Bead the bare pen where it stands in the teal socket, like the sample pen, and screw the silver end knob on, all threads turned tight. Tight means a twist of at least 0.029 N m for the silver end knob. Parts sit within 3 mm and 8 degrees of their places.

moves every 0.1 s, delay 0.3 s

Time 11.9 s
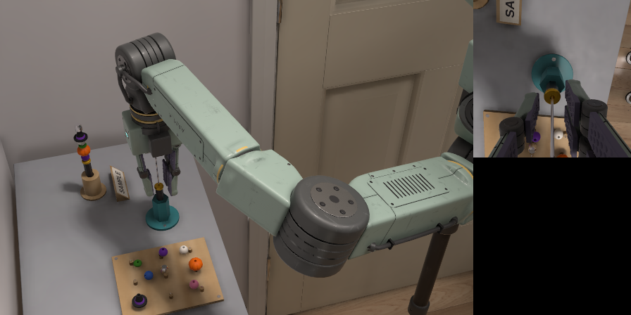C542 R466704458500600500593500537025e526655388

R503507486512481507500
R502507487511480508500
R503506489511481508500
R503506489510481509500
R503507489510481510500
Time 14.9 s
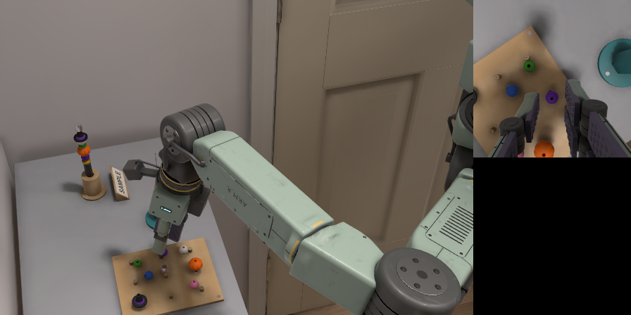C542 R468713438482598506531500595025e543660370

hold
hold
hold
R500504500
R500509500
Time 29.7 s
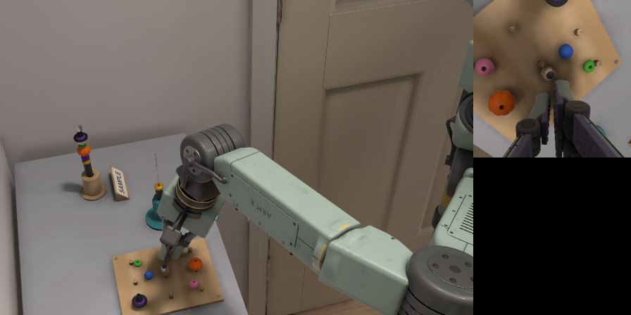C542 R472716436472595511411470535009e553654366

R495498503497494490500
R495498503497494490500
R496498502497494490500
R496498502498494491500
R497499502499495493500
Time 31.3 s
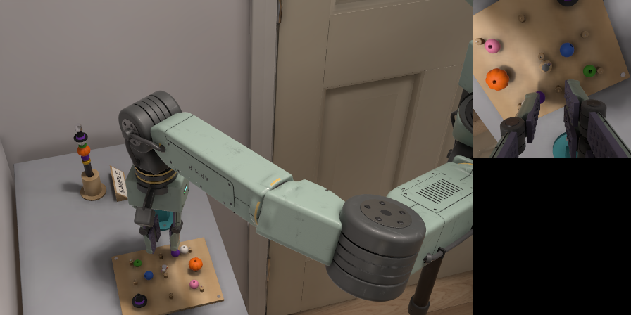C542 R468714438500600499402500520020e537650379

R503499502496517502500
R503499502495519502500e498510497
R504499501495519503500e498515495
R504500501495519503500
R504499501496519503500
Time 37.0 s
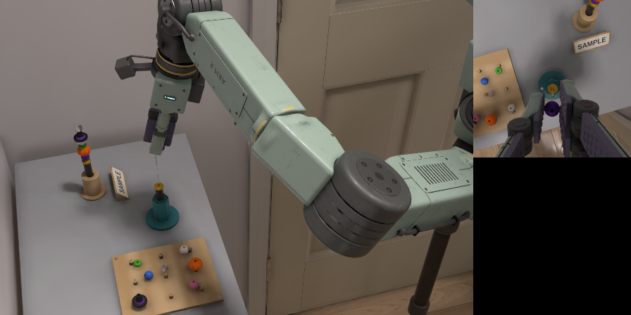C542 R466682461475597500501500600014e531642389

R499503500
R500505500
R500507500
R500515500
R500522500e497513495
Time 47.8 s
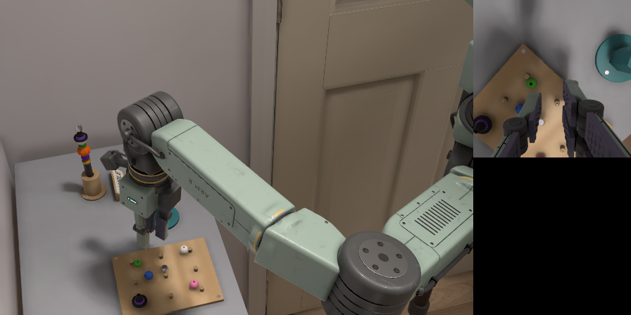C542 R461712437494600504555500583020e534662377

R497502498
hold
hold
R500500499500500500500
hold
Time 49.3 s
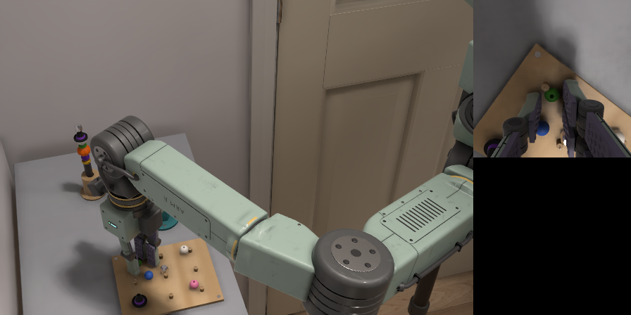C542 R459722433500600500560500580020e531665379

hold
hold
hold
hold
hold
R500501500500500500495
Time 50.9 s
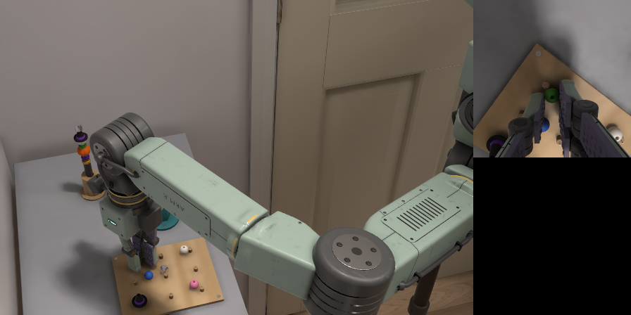C542 R459717434500600500560500580013e531663380

R508450521
R509450523500502500500
R510453526
R510461529500501499500
R511477531
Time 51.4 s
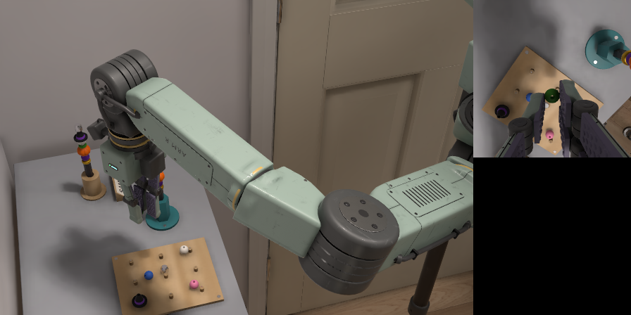C542 R462692442499600500561500579013e530650386

R512492532
R509501525500501500500
R506503516
R503503507
hold
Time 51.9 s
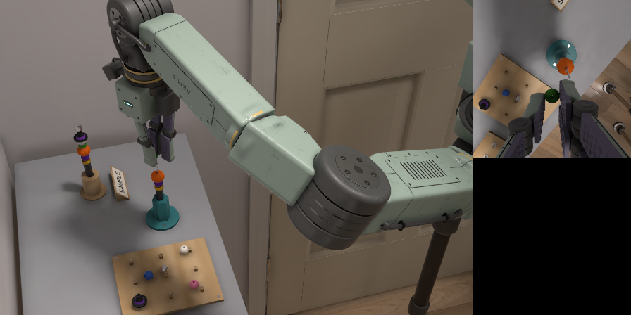C542 R467682457500600499562500578013e527644394

hold
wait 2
R497501502
R495501503
R496502503
R498503502
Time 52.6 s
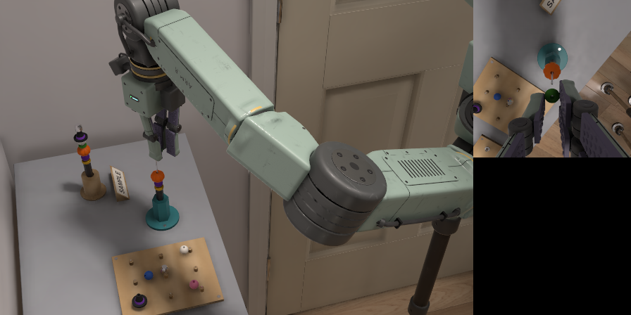C542 R468683459500600500563500578013e526644395

R499504502
R499504501
R500505500
R500507500e498507497
R500515500
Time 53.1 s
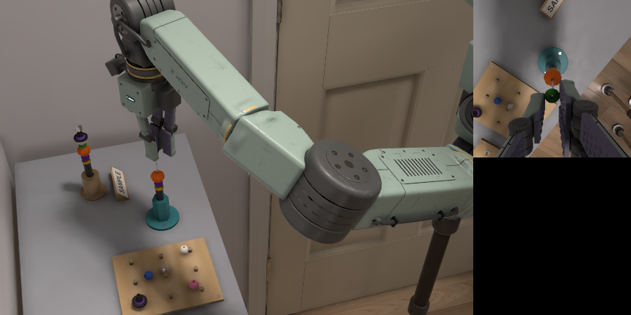C542 R466684461500600500563500578013e525645396

R500522500
R500523500
R500518500500500500510
R500510500500500500509
hold
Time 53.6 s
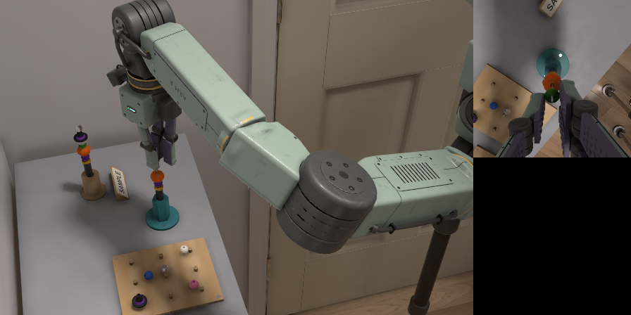C542 R466692460500600500563500578013e524649394

hold
hold
hold
hold
R504500497
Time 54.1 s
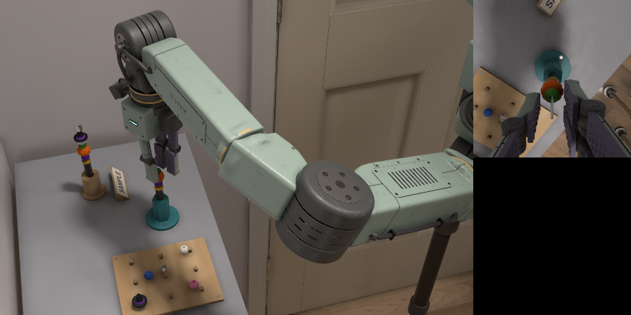C542 R466695460500600500563500578022e524650393

R509500493500499500500
R515501486500496500500
R518504482501493501500
R514508483501487501500
R506511487501482501500
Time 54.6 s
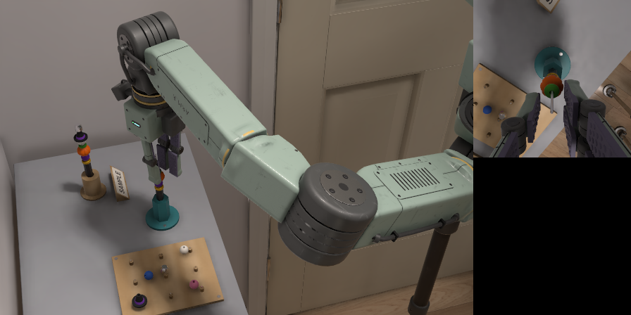C542 R470695458500600500561500579023e527650390

R502513489501479501500
R501514489501477502500
R502514489500477502500
R502514489500478501500
R502514489501477502500
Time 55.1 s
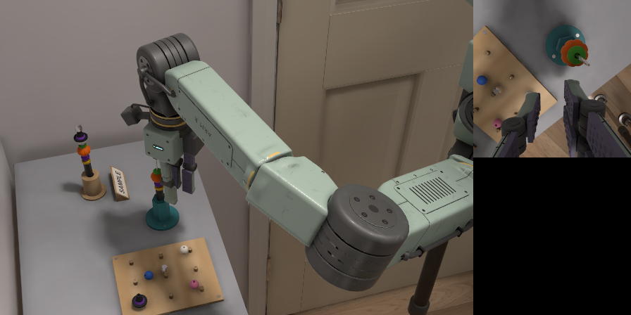C542 R474700451497600501536500593023e534650381

R501513489500477502500
R502514489500477502500
R502513489500478502500
R502512490500481502500
R501510492500483501500
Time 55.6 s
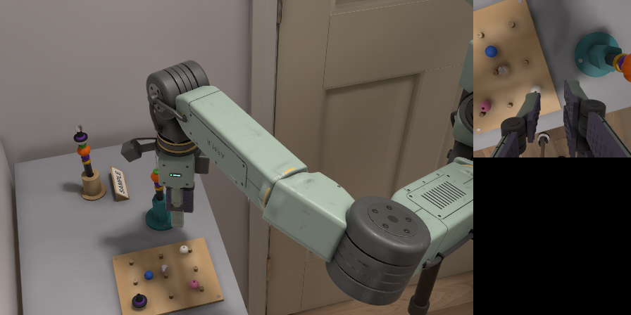C542 R475707445494600499495500600023e539650377

R501507495500488501500
R500504497500493501500
hold
hold
R500500500
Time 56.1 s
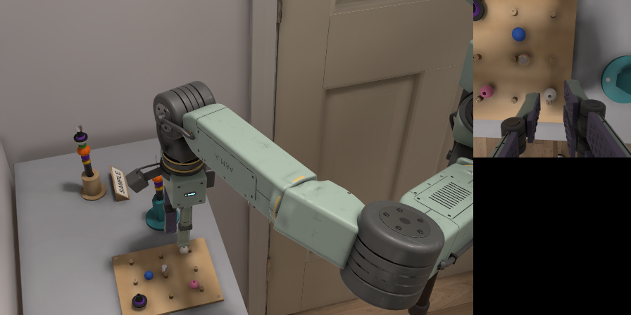C542 R475713441492600497466500594023e541649376

hold
R500501500
R500504499
R500509499
R499515499
R498518499
R499515500
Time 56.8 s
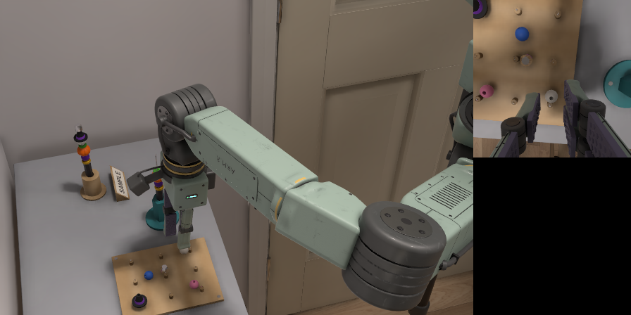C542 R475715441491600497465500594023e541650375

R499509500
R500504500
R500501500
R500500500500500499487
hold
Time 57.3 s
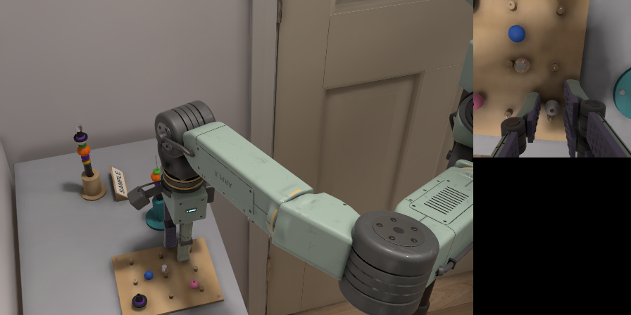C542 R475721440492600497465500594022e540653375

hold
hold
hold
hold
hold
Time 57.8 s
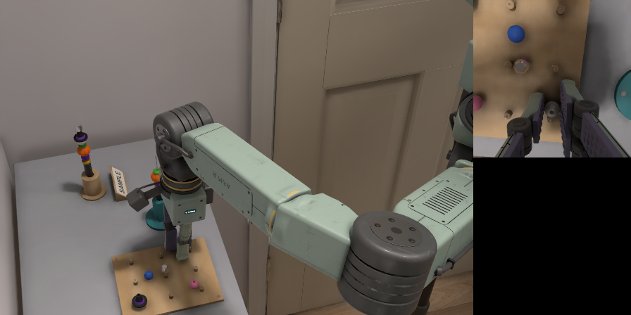C542 R475721440492600497465500594014e540653375

hold
R500495500
R500489500
R500480501
R499471503e500493503
R496462508500502500500e493502505
R494456513500503500500e489498510
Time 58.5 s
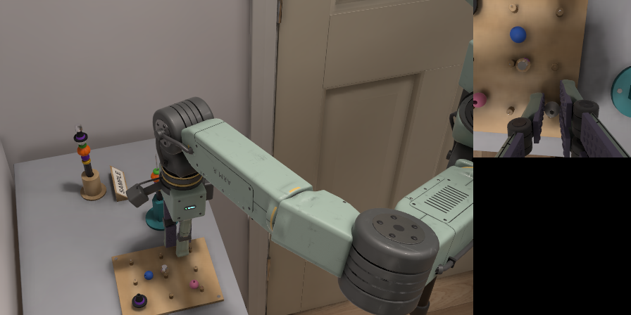C542 R475715441492600497465500594014e540651376

R493454518499504500500e488488517
R492452520499505500500
R491454522500505500500
R490459523500504500500
R489473526500503500500
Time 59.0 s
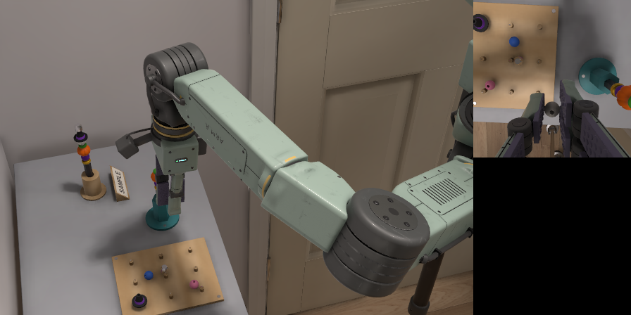C542 R472694448492600497470500596014e536646382

R489486527500502500500
R491496521
R494500514500501501500
R497502506
hold
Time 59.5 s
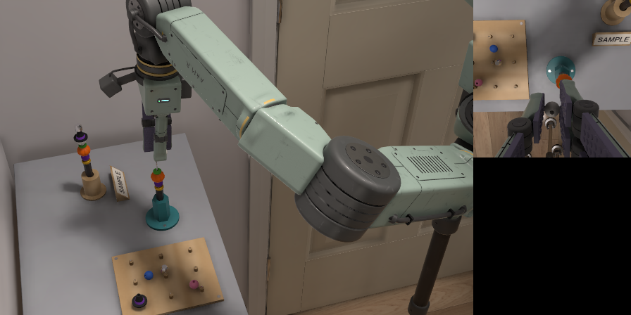C542 R466681461492600497475501597014e528640395

hold
hold
R497500499
R495501499
R495502499
R497503499
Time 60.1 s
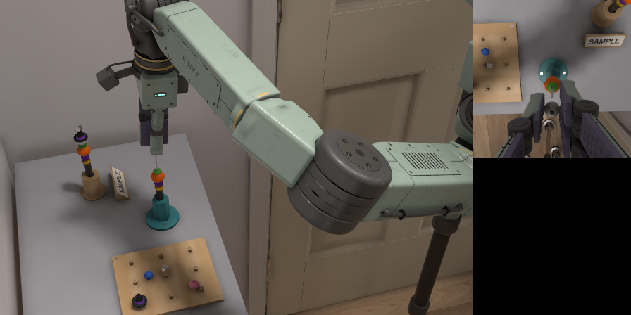C542 R465682461491600498476500597014e528640396

R498504500
R499504500
R500505500
R500506500
R500513500
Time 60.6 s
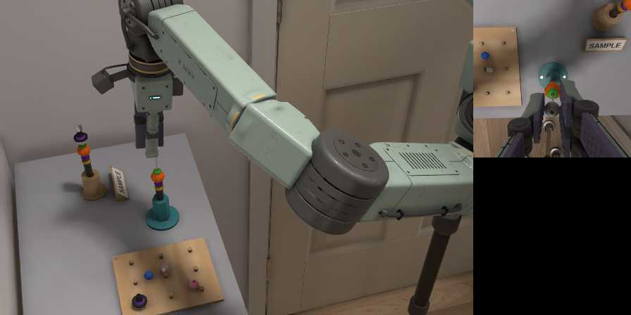C542 R464683461492600498476500597014e527641396

R500518500
R500519500
R500515500500500500510
R500508500500500500509
hold
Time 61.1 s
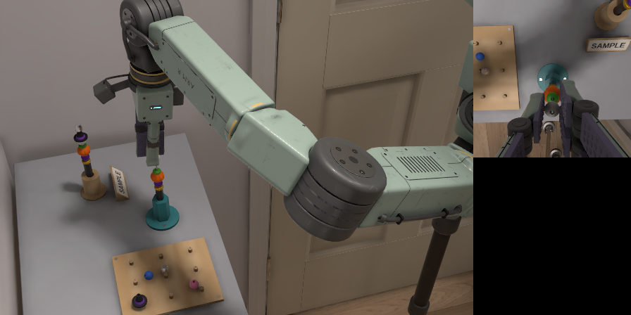C542 R464690461492600497476500597014e526644394

hold
hold
hold
R496496499
R491492497
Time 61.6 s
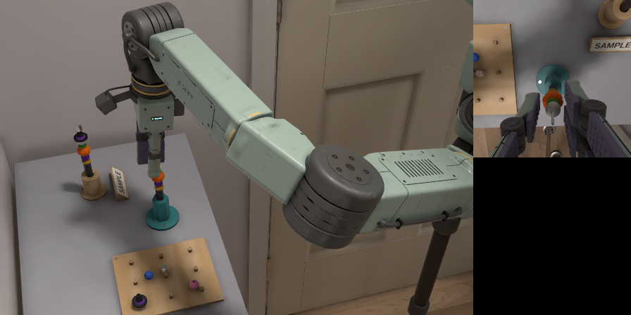C542 R464692461492600497476500597023e526645394

R484488489500501501500
R480490479500502502509
R487503466500504503500
R498520456499506504500
R505529451499507506500
R507531450499507506500
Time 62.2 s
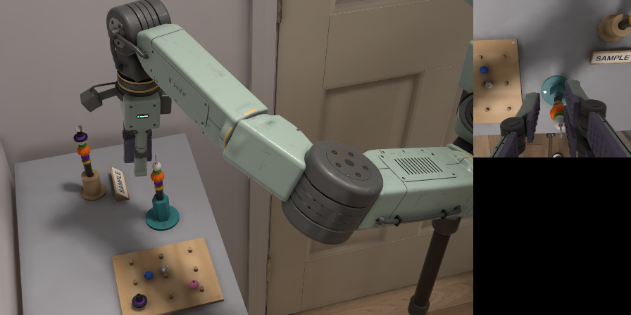C542 R457688455490599498478500598025e527645392

R507531451499507506500e531523461
R507530452499506505500
R507528455500506505500
R506523462500505504500
R504515475500503502500
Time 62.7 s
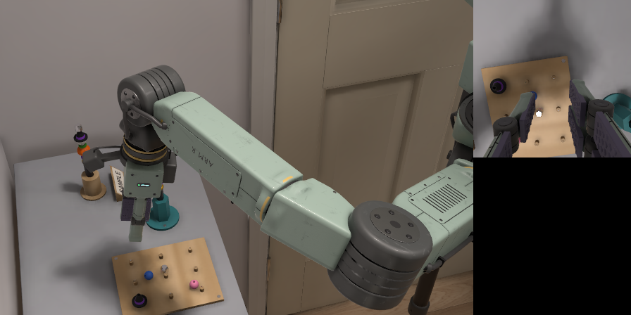C542 R460703430480598498490500600032e543655372

R502510484499502501500
R500505493
hold
hold
hold
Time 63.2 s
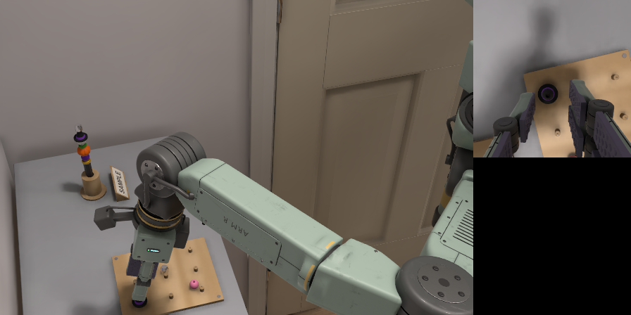C542 R462712415475597499497500600032e552661365

R499503500
R498508500
R496515500
R495518500
R496514500
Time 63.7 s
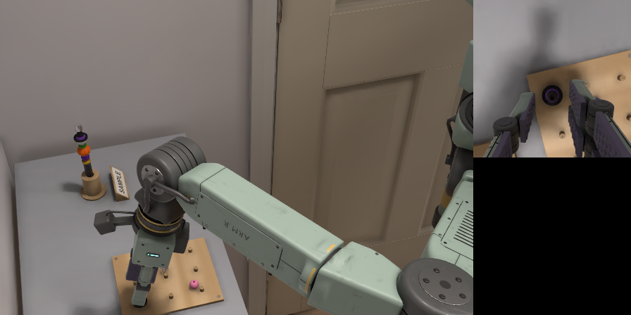C542 R461715415475597499497500600032e551662365

R497509500
hold
hold
hold
R500500500500500501485
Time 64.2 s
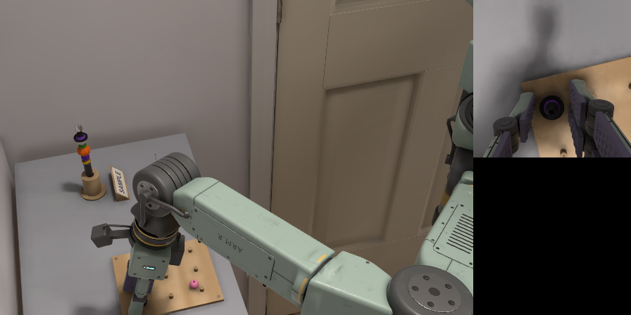C542 R460720415475597499497500600032e550665365

hold
hold
hold
hold
hold
hold
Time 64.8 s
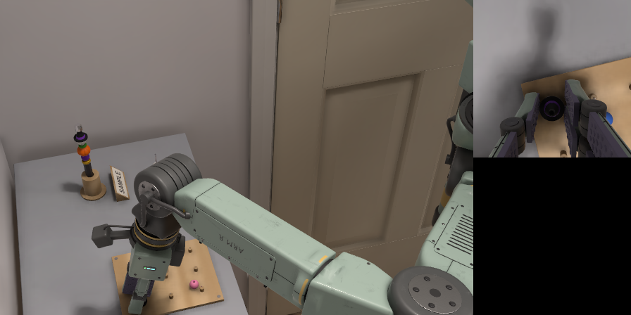C542 R460720415474597499497500600023e550665365

hold
R500495500
R500488500
R501478503
R502470508
R504465520500501499500
R506465532
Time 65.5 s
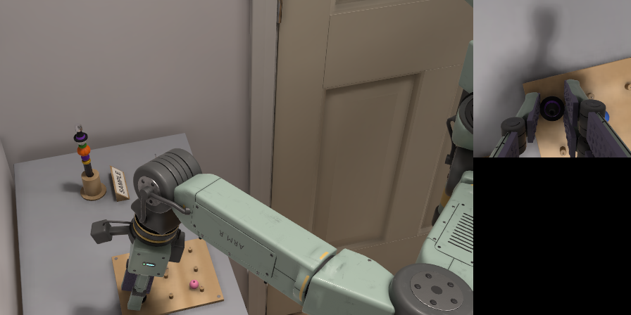C542 R460715415474597499497500600022e550662365

R507465541500502500500
R508467543
R508468543
R508468544501501500500
R507469544501502500500e479492521
